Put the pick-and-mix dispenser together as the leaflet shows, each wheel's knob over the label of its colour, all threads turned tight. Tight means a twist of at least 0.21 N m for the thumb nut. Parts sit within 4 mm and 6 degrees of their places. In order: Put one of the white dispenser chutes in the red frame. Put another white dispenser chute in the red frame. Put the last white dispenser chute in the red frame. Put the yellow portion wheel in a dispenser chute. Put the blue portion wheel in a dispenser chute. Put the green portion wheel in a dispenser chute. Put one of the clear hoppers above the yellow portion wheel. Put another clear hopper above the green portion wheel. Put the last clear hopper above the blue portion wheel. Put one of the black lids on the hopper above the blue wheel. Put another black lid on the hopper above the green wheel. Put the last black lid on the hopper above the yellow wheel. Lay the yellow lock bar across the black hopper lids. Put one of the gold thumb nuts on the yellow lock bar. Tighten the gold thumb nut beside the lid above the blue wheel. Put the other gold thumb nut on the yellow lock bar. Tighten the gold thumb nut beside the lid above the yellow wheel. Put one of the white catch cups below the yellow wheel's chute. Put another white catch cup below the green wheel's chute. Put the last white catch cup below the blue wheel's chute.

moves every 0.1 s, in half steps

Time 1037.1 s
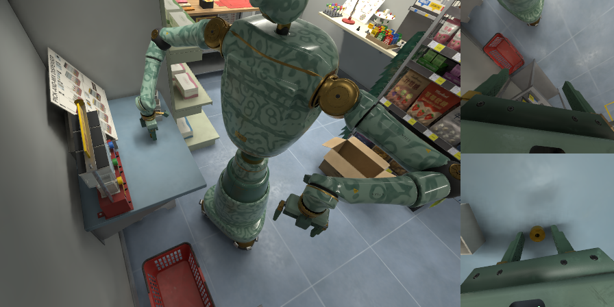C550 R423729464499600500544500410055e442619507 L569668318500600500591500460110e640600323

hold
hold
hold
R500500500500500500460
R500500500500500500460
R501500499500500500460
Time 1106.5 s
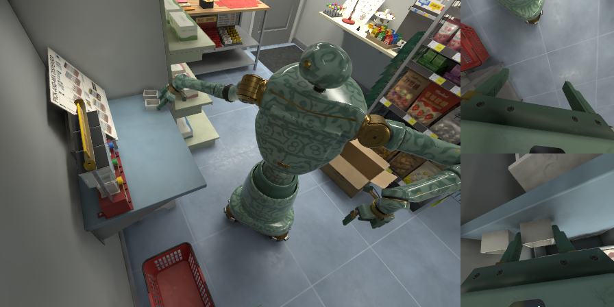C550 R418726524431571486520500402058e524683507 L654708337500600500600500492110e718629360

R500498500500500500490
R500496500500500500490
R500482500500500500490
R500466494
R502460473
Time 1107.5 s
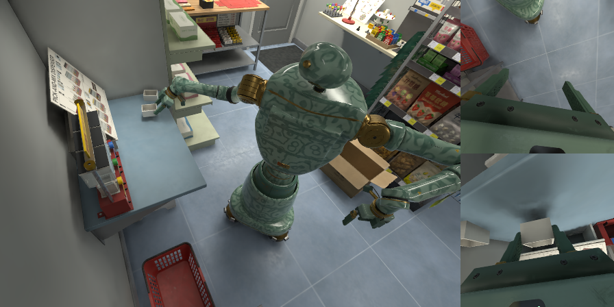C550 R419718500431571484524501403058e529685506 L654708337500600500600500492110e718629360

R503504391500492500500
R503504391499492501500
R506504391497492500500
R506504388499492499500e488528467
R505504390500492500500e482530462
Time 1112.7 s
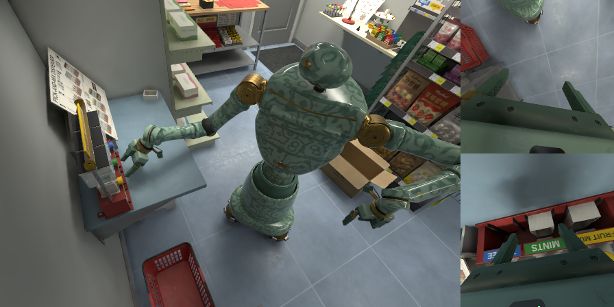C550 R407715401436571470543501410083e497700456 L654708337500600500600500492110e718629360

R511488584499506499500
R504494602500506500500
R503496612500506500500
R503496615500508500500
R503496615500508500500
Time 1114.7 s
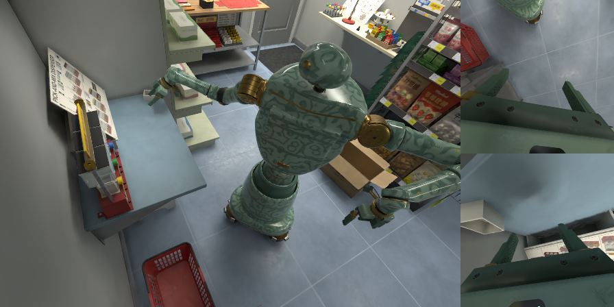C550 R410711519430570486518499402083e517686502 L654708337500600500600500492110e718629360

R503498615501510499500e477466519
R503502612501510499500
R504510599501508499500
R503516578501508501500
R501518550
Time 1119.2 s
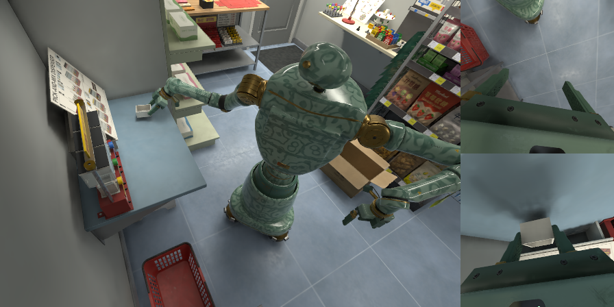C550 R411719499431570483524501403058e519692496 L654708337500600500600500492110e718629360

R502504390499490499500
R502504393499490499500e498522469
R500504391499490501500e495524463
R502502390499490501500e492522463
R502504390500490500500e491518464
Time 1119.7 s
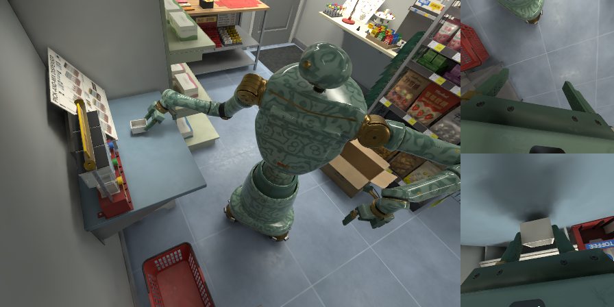C550 R412720471433571478532501405058e519698488 L654708337500600500600500492110e718629360

R502504393500490500500e486516463
R502504393500490500500e484516460
R502504393499490499500e482516459
R502504393499490499500e481514454
R502504395500490500500
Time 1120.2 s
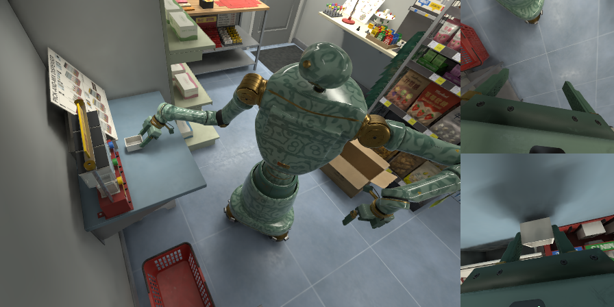C550 R412722442435571472540500408058e515703477 L654708337500600500600500492110e718629360

R501502412500492500500
R501500429499494501500
R501500452
R500502472500496500500
R500500486
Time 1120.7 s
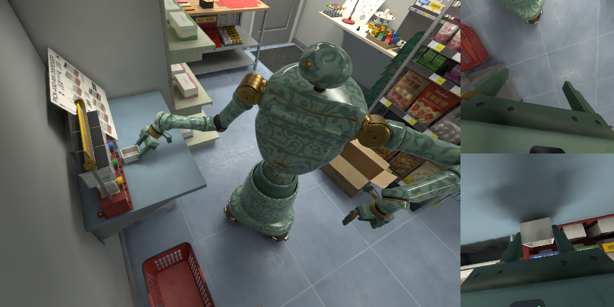C550 R412722428437571469544501410058e512704470 L654708337500600500600500492110e718629360

hold
hold
hold
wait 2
R492504494
R482508490499502501500
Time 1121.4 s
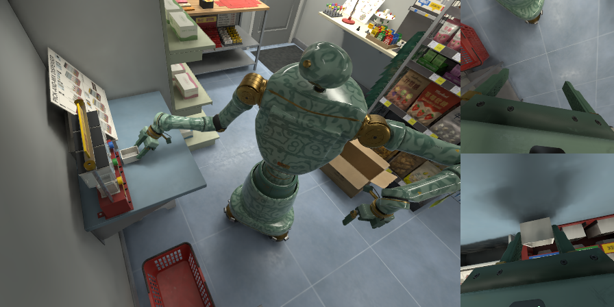C550 R410723427437571469544500410058e511704469 L654708337500600500600500492110e718629360

R473506487
R469502485
R465500484
R459498481
R454500478
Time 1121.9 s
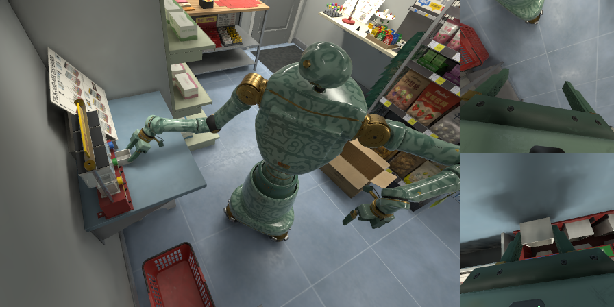C550 R401724422436571469544500410058e503702465 L654708337500600500600500492110e718629360

R449498477
R452498477
R458498480500500500500
R468500484
R476500490
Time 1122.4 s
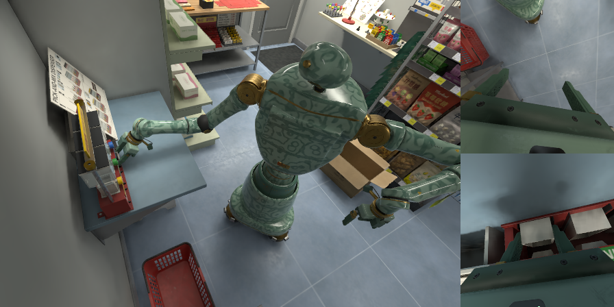C550 R390724417436571469544500410058e493696458 L654708337500600500600500492110e718629360

R483502491
R486502494
R493502496
R499500499
hold
hold
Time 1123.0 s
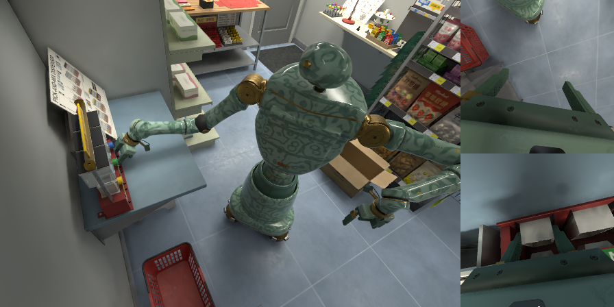C550 R388724416436570469544500410058e491695457 L654708337500600500600500492110e718629360

R500500500500500500510
R500500500500500500509
hold
hold
R507492504
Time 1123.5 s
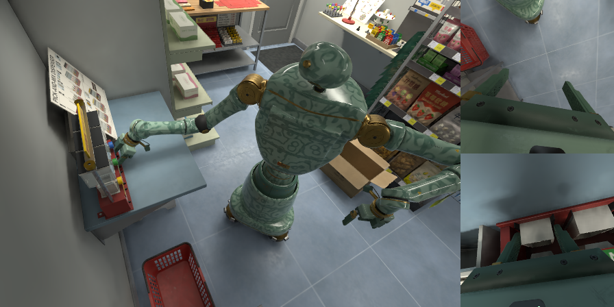C550 R388724416436570469544500410067e491695456 L654708337500600500600500492110e718629360

R518480510
R531468515
R538458519
R544454522500500500540
R549452525499500499540e527516519
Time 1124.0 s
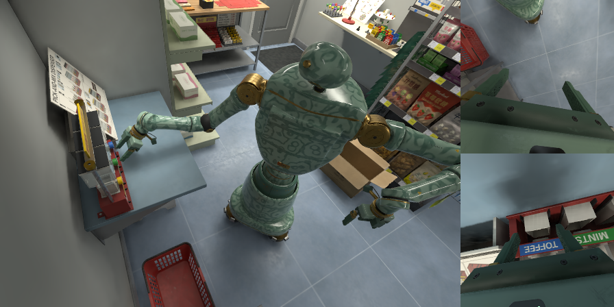C550 R397715420436570469544500410089e496698461 L654708337500600500600500492110e718629360

R558446528499500499537
R569436534
R570436535
R565444532
R546460525
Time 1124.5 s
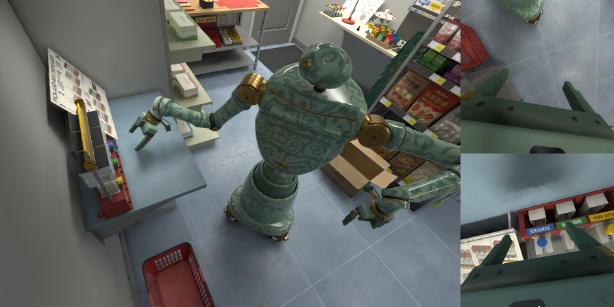C550 R414700428436570469543500410110e504701468 L654708337500600500600500492110e718629360

R529474516
R515486507
R507494504
hold
R501498501
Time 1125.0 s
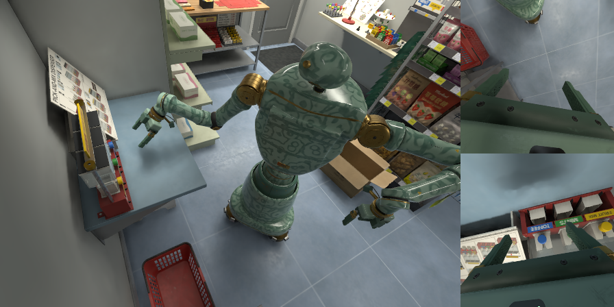C550 R417697430436570469544500410110e505701470 L654708337500600500600500492110e718629360

hold
hold
hold
hold
hold
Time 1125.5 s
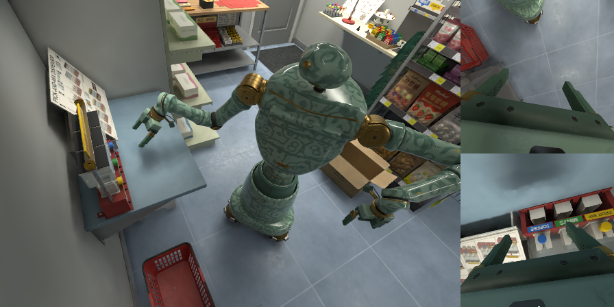C550 R417697430436570469544500410110e505701470 L654708337500600500600500492110e718629360

hold
hold
hold
hold
hold
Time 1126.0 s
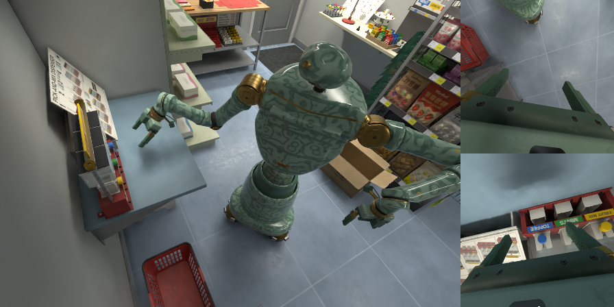C550 R417697430436570469544500410110e505701470 L654708337500600500600500492110e718629360

done
